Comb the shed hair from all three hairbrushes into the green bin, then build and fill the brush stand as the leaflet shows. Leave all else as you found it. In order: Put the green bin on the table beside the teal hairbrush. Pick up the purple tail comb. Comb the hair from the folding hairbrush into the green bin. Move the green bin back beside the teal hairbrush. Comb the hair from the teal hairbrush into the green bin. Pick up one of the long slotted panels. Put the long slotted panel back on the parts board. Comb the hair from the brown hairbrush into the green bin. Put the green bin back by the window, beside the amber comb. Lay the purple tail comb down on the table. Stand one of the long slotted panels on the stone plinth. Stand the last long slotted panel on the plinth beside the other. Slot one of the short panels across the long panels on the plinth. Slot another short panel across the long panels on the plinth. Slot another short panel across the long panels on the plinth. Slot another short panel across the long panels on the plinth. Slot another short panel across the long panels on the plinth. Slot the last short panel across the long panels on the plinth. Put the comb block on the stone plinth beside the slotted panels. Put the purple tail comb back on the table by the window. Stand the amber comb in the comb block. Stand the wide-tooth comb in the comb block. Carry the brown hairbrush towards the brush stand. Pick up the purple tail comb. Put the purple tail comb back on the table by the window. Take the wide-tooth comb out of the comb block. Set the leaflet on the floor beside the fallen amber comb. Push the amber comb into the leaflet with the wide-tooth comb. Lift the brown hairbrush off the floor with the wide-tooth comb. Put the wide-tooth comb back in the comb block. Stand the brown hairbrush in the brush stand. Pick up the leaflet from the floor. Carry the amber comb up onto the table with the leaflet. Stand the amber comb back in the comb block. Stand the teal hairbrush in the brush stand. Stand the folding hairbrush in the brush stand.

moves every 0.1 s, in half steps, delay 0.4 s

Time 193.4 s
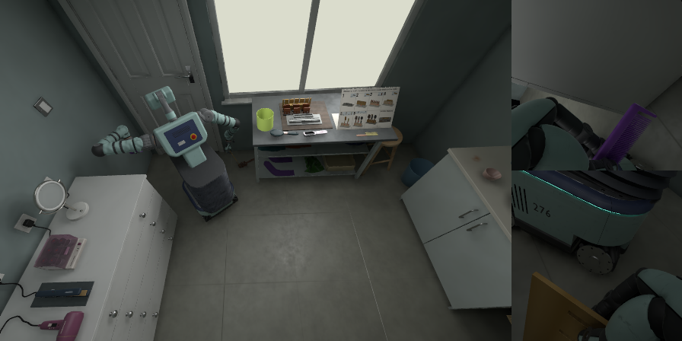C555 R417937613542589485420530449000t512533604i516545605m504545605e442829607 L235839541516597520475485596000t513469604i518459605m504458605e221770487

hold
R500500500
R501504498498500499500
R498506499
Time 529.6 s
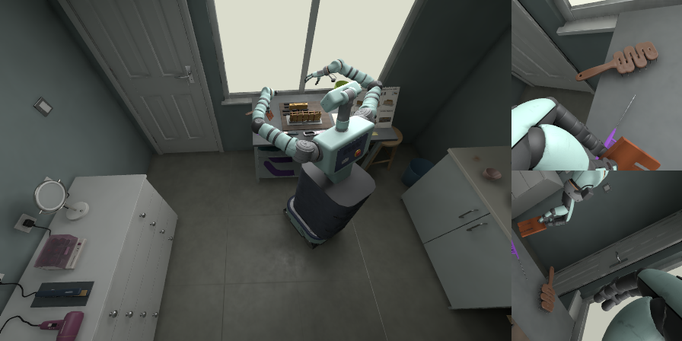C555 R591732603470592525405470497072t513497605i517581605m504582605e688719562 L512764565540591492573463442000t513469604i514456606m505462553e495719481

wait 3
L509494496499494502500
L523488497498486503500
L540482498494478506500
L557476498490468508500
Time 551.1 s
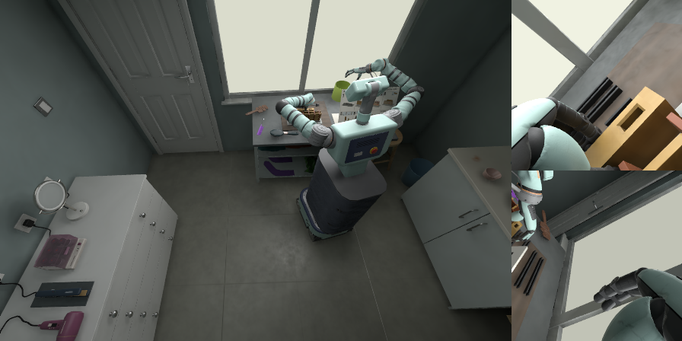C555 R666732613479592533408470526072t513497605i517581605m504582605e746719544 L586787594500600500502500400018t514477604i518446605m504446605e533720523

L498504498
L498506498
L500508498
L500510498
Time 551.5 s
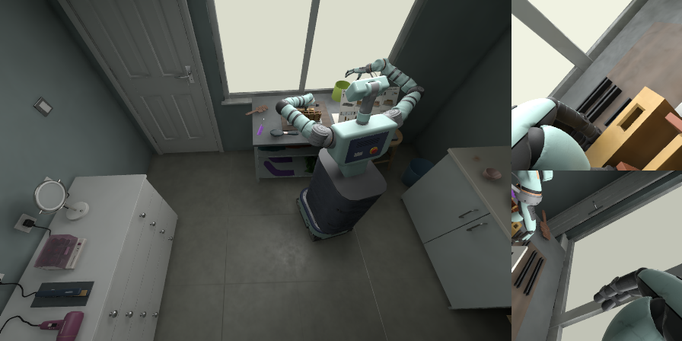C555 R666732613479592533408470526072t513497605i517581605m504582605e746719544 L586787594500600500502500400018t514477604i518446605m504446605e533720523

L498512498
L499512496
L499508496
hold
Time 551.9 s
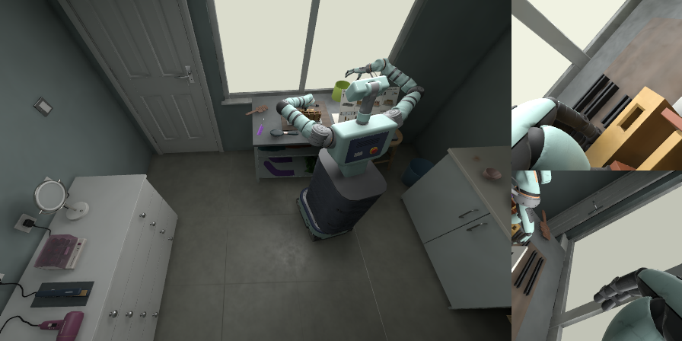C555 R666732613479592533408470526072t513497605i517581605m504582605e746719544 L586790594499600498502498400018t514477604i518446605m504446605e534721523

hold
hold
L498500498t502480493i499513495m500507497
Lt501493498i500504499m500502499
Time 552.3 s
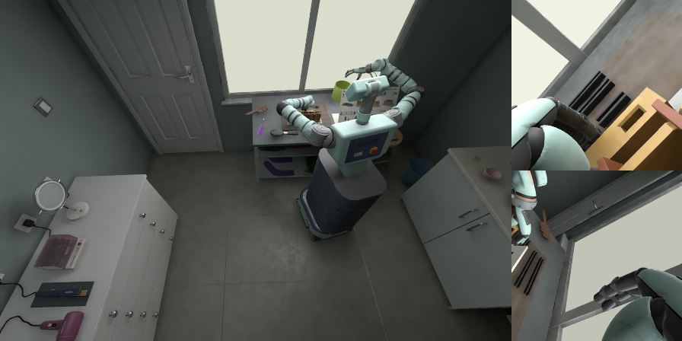C555 R666732613479592533408470526072t513497605i517581605m504582605e746719544 L586792594499600499502499400018t513477604i518447605m504446605e534723524

Lt500501500i500499500m500499500
Lt500501500i500499500m500499500
Lt500501500i500498500m500498500
Lt500502500i500498500m500498500
Lt500505500i500494500m500494500
Lt500505500
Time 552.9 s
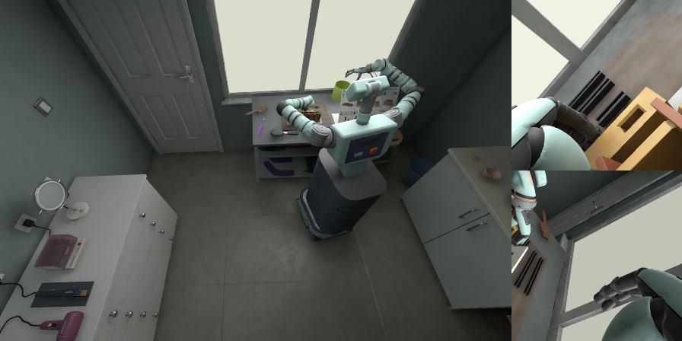C555 R667732612479592533408470526072t513497605i517581605m504582605e746719544 L586793594499600499502499400021t513479604i518445605m504445605e534723524

Lt500503500
hold
hold
hold
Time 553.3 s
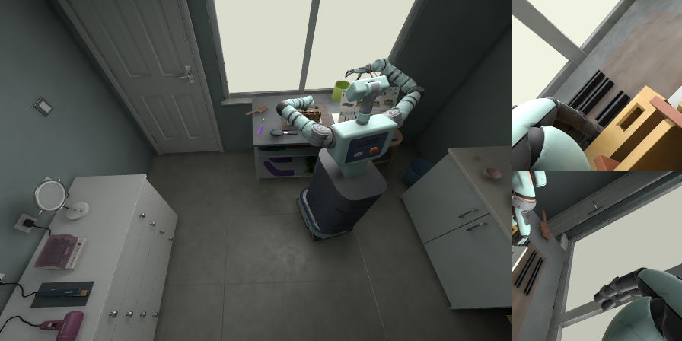C555 R666732613479592533408470526072t513497605i517581605m504582605e746719544 L586793594499600498502498400029t513482604i518441605m504441605e534723524

hold
L501492496
L501486496
L498478498
L498468498
L498452498
L498440498
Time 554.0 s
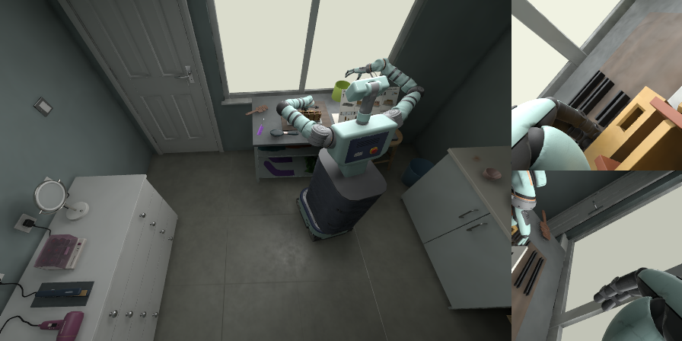C555 R666732613479592533408470526072t513497605i517581605m504582605e746719544 L586792594499600498502498400033t513484604i518438605m504438605e534723524

L500434498
L498438498
L498452498
L498466498
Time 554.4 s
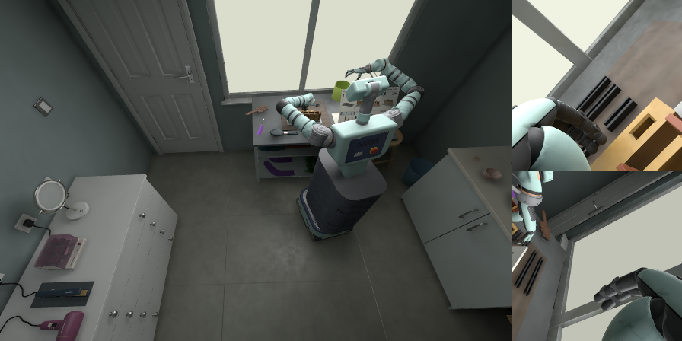C555 R666732613479592533408470526072t513497605i517581605m504582605e746719544 L586786594499600499502499400033t513484604i518438605m504438605e534719523

L500480498
hold
hold
hold
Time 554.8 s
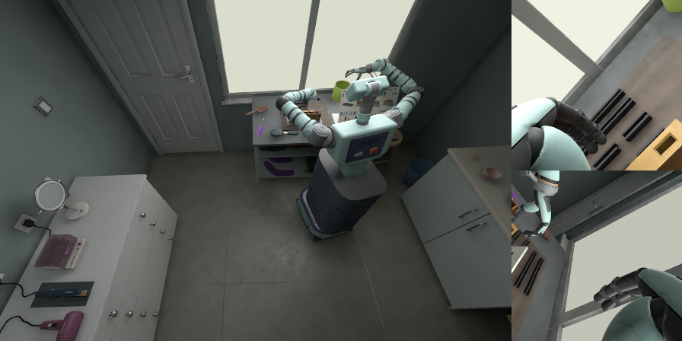C555 R666731612479592533408470526072t513497605i517581605m504582605e746719544 L586774594499600499502499400033t513484604i518438605m504438605e533711522

Li500498500
Lt500506501i499492501m500507497
Lt499515501i497482501m500518483
Lt500522500i496480500m501524467
Lt500521498i496482497m502517463
Lm501506476
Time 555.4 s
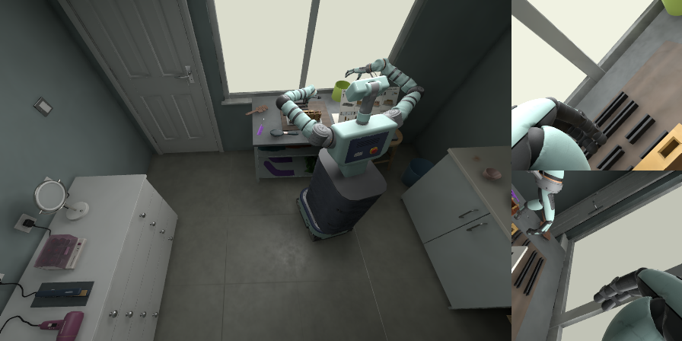C555 R666732613479592533408470526072t513497605i517581605m504582605e746719544 L586772594499600498502499400033t513484604i518438605m504438605e533710522

hold
Lm500500497
Li500496499
L491496496500496498500t500495501i500505499
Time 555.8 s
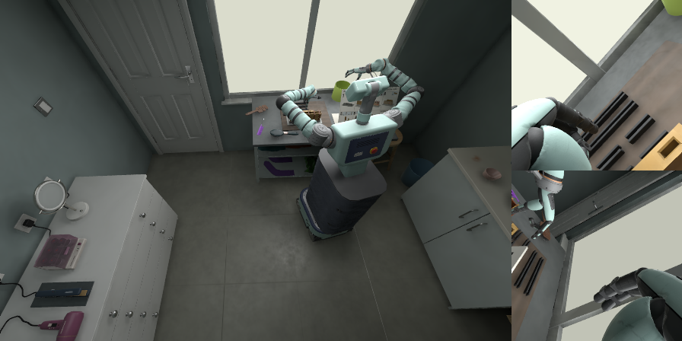C555 R666732613479592533408470526072t513497605i517581605m504582605e746719544 L586772594499600498502498400053t513505605i514415605m505462574e533710522

L477494493500492498500t500491500i500511492
L455492490501486496500t500488495i500513490
L432490485501478494500t500487488i500511487
L412488481502472492500t500489487i500510492
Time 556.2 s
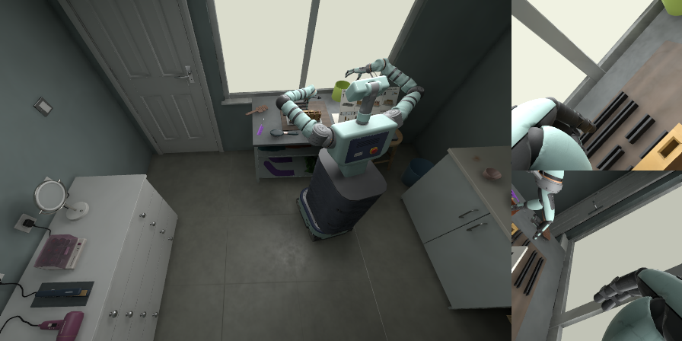C555 R666732613479592533408470526072t513497605i517581605m504582605e746719544 L586772594499600498502498400059t513510603i513414605m505463563e533710522

L398484479500466490500t501489491i501510496
L392488478500464490500t501489496i501510499
L392494480500462492500t501490498i501505500
L395506483497458495500t501489499i501505500
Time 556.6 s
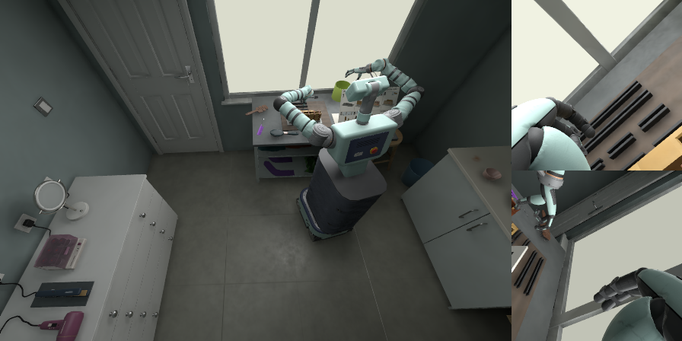C555 R667732613479592533408470526072t513497605i517581605m504582605e746719544 L577771593503600499513499401038t513497600i513429595m505463563e528710517

L399520486494454501500t500496500i500501500
L400530488493452505500t499502500i500504499m500500498
L401538492492452507500t500504500i500502500m500500499
L402544491490452506500t500498500i500502501
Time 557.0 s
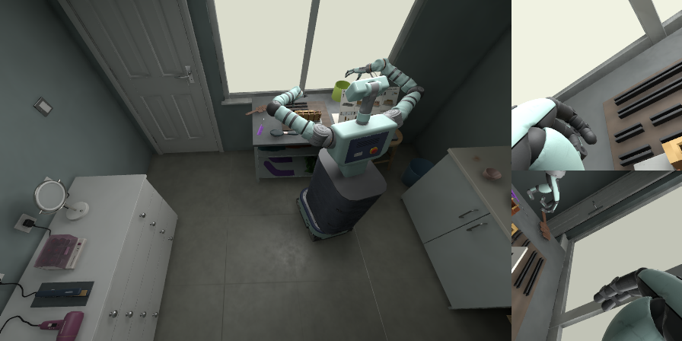C555 R666731612479592533408470526072t513497605i517581605m504582605e746719544 L555769589510599502539497408019t514484591i514441591m505463563e518709505

L405544487492452507500i500501501m500500501
L406540479496454509500t501496500
L410536470498460510500t501497499i501505498m500501500
L418536463500466510500t501492497i502510496m500500497
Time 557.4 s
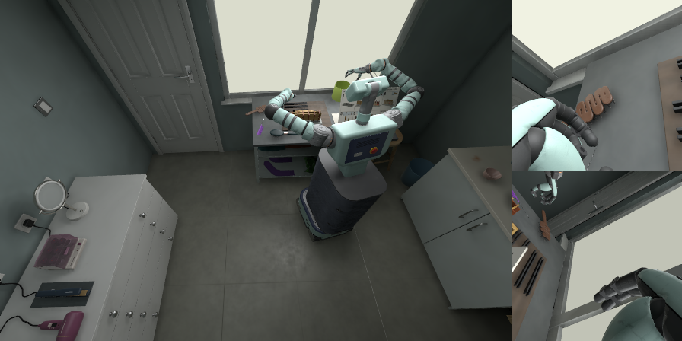C555 R666732613479592533408470526072t513497605i517581605m504582605e746719544 L532775586509600500569494427015t514481590i514444591m505463562e515711502

L429538462502474509500t500501500i500501500m500499500
L444540467503482507500t500501501i499496502m500500501
L466540478503488505500i499494502m500500502
L482534488
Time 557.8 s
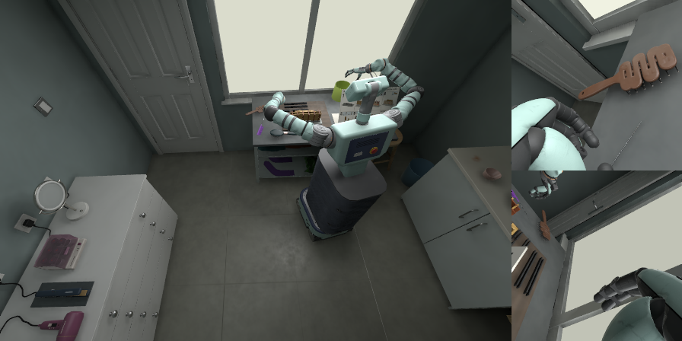C555 R666732613479592533408470526072t513497605i517581605m504582605e746719544 L511785582505600498589495455010t514477590i515445592m505464562e515715502

L495526495502498502500
L500514498
L500504498
hold
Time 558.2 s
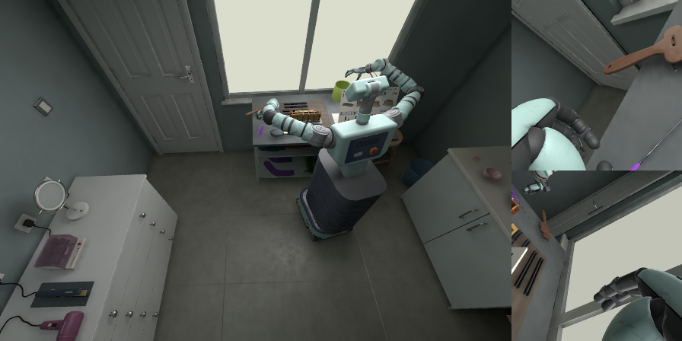C555 R666731612479592533408470526072t513497605i517581605m504582605e746719544 L499794576500600500595500469009t515476590i515446592m505464562e513719500

hold
hold
hold
L502496498
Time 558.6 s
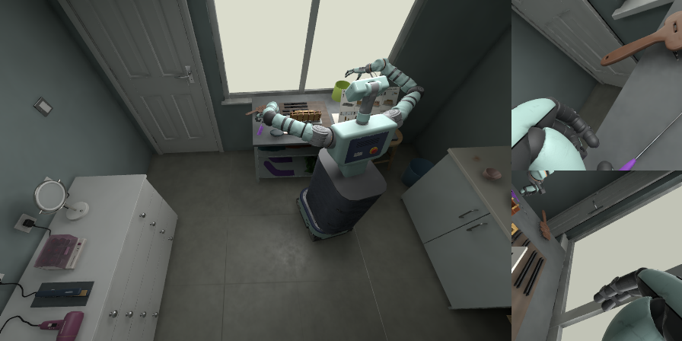C555 R666731613479592533408470526072t513497605i517581605m504582605e746719544 L498799575499600500595501470009t515476591i515445592m505463562e513722500

L504496499
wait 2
L500496498
hold
L500500498
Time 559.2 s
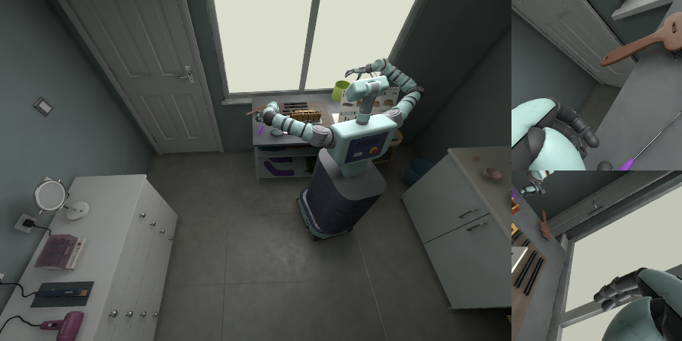C555 R666731612479592533408470526072t513497605i517581605m504582605e746719544 L498799575499600500595501470009t515476591i515445592m505463562e513722500

L500508498
L502518498
L502526498498500500500
L500530498
L500528498
L503522497
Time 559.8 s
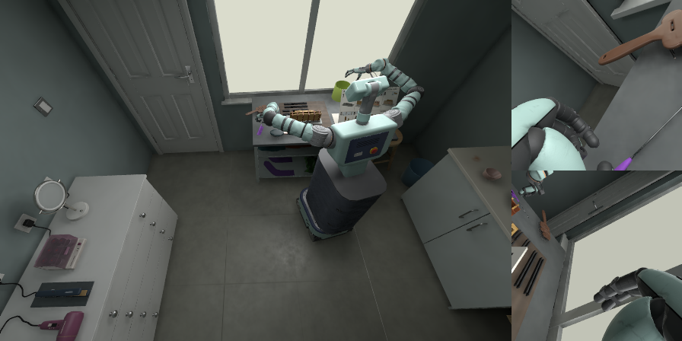C555 R666731612479592533408470526072t513497605i517581605m504582605e746719544 L498800576499600500595501470009t515476591i515445592m505463562e513722501

L501516496
L500508498
hold
hold
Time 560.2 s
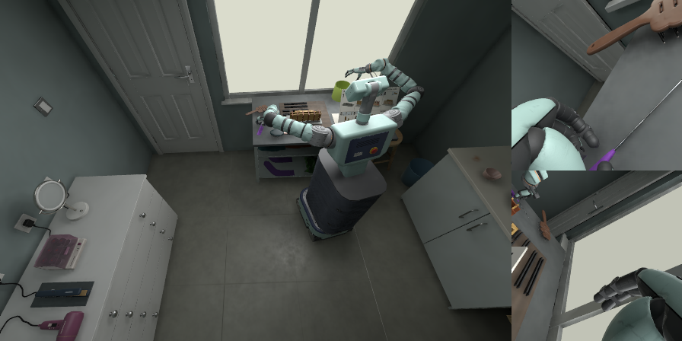C555 R666732613479592533408470526072t513497605i517581605m504582605e746719544 L498807576500600499595500470009t515476591i515445592m505463562e514726503

hold
hold
Lt500495500i500504501
hold
hold
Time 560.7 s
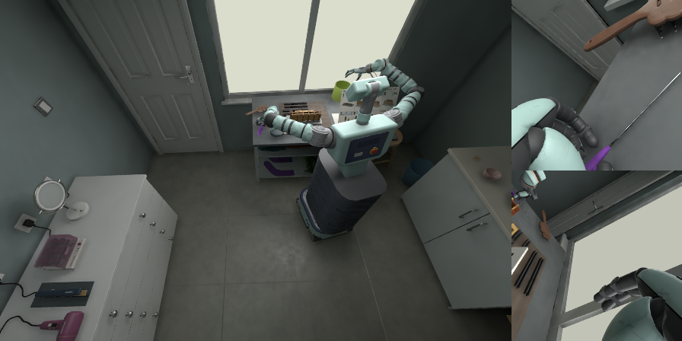C555 R666731612479592533408470526072t513497605i517581605m504582605e746719544 L498808575499600500595500470009t515476590i515445591m505463562e515728503

Li500504500
Li500504501
Li500504501
Lt500498501i500504501
Lt500497501i500504501
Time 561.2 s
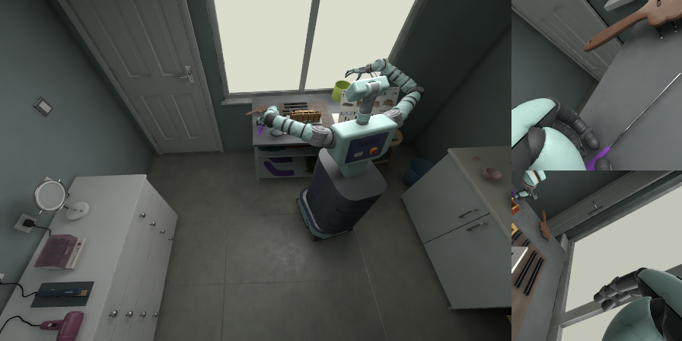C555 R666732612479592533408470526072t513497605i517581605m504582605e746719544 L498808576499600500595501470003t515472590i515448591m505463562e515728503

Lt500496500i500504500
Lt500496500i500504500
Lt500499499i500501499
Lt501497498i501503498m500500498
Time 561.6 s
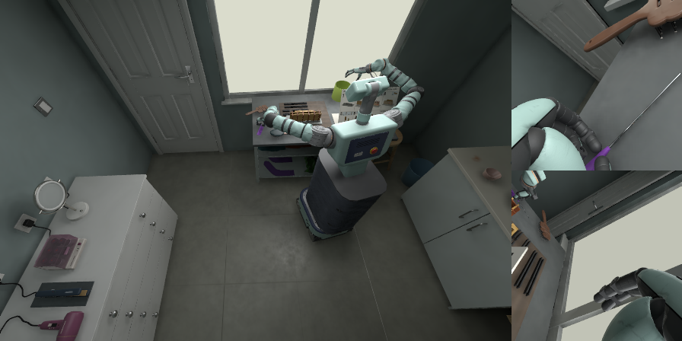C555 R666731612479592533408470526072t513497605i517581605m504582605e746719544 L498808576499600500595501470000t515471590i515453591m505463562e515728503

Lt501496497i501504497m500500497
Li501504498
Lm500500497
hold
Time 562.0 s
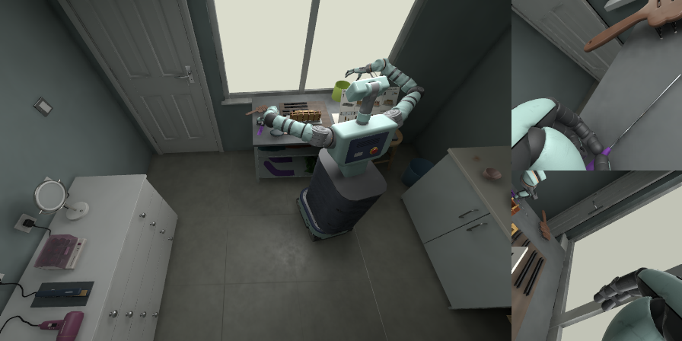C555 R666731612479592533408470526072t513497605i517581605m504582605e746719544 L498808576499600500595501470000t514469591i516454592m505463562e515728503

hold
Lm500500497
hold
hold
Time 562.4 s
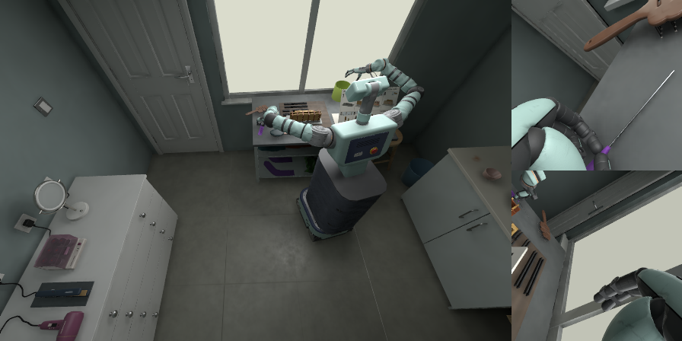C555 R666731612479592533408470526072t513497605i517581605m504582605e746719544 L498808576499600500595501470000t515469590i516455591m505463559e515728503

Lt500497499m500500498
hold
hold
Lm500499498
hold
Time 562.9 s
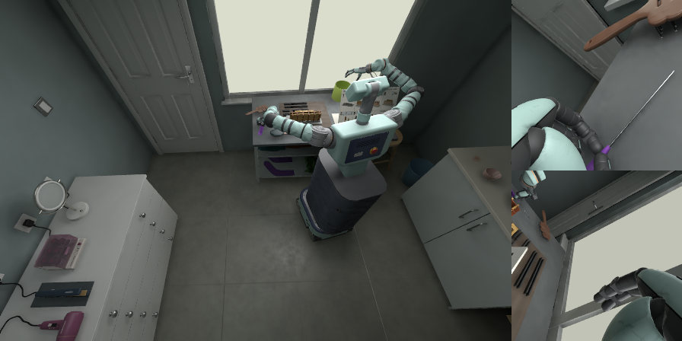C555 R666731612479592533408470526072t513497605i517581605m504582605e746719544 L498808576499600500595501470000t515469590i516455591m505463555e515728503

hold
L502500498
L502498498
L502494498
L500490498
L500484498
L501480496
L501474496
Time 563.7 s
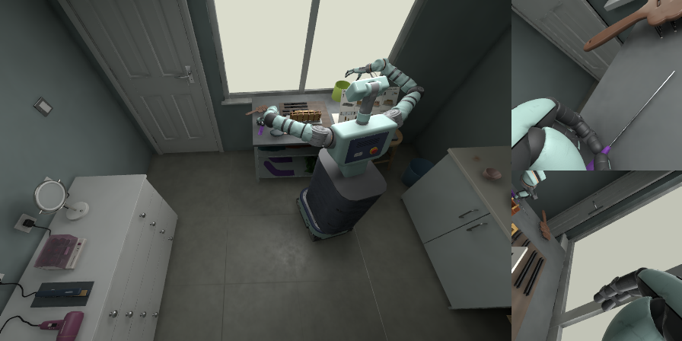C555 R666732612479592533408470526072t513497605i517581605m504582605e746719544 L498808576499600500595500470000t515469590i516455591m505462553e515728503

L500472498
L500472498
L500472498
L500478498
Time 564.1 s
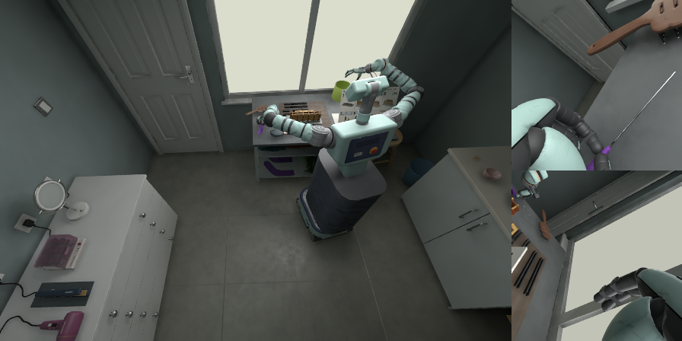C555 R666731612479592533408470526072t513497605i517581605m504582605e746719544 L498805575500600500595500470000t515469590i516455591m505462553e514726502

L500486498
L500492498
hold
hold
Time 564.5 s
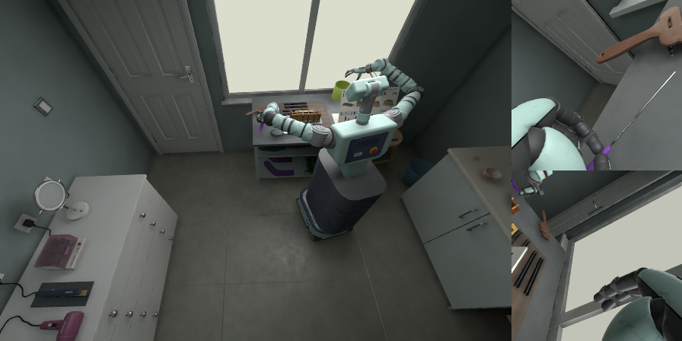C555 R666731613479592533408470526072t513497605i517581605m504582605e746719544 L498800575500600500595500470000t515469590i516455591m505462553e514723501

L499486496502498498500
L495472493506496499500
L492452488508492500500
L490436481511490498500
L486420479515486499500
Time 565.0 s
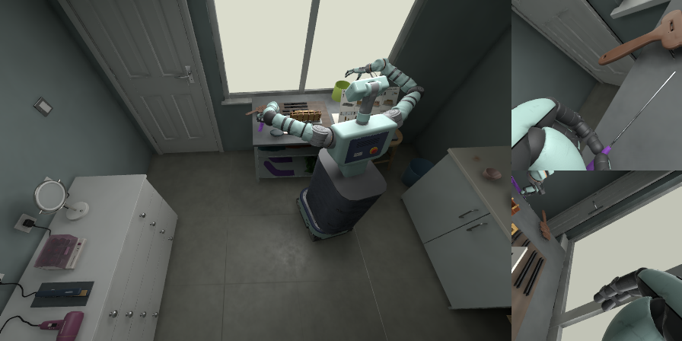C555 R666731613479592533408470526072t513497605i517581605m504582605e746719544 L498799575500600499595500470000t515469590i516455591m505462553e513722501

L485412476516484500500
L486416479517486498500
L487428483513488499500
L490448488508492500500
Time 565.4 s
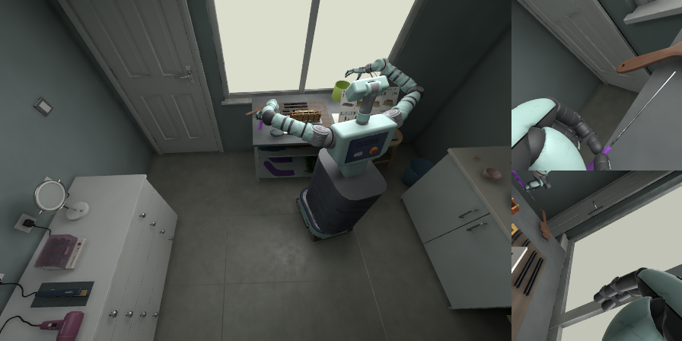C555 R666731613479592533408470526072t513497605i517581605m504582605e746719544 L497790574500600506597501475000t515469590i516455591m505462553e511717496

L496466491506494499500
L497482493
hold
hold
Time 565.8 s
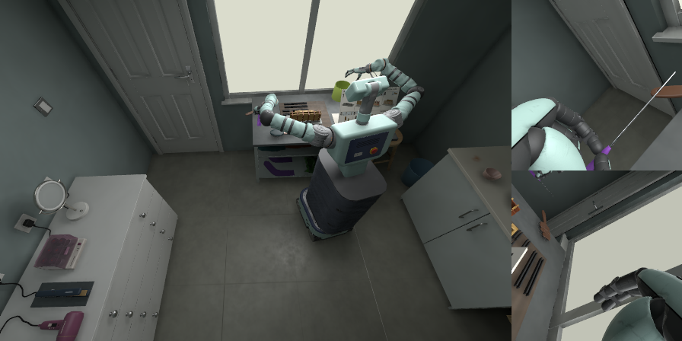C555 R666731612479592533408470526072t513497605i517581605m504582605e746719544 L494772570500598518599503486000t515469590i516455591m505462553e508709486

hold
B500500498
B499500491
B498501481
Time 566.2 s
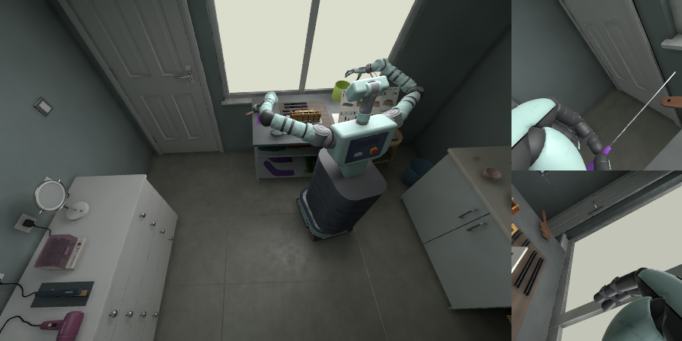C555 R666731612479592533408470526072t513497605i517581605m504582605e746719544 L493768569499598520599503489000t515469590i516455591m505462553e508707484

B498502471
L502496498 B498502462
B497503454
B496504446
B495504439
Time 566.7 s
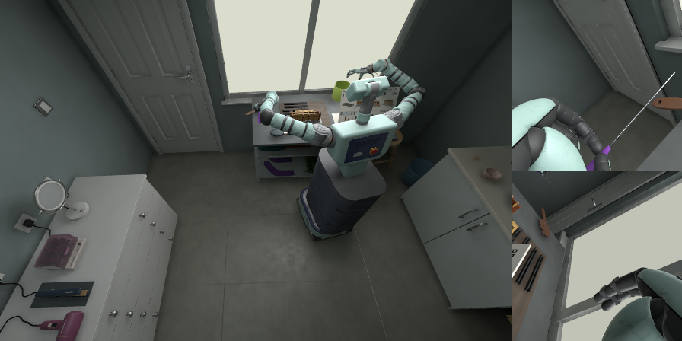C555 R671732611480592534409470529072t513497605i517581605m504582605e749719540 L496768573500598520599503486000t515469590i516455591m505462553e508707488

B495504433
B495504428
B495504424
B494505421
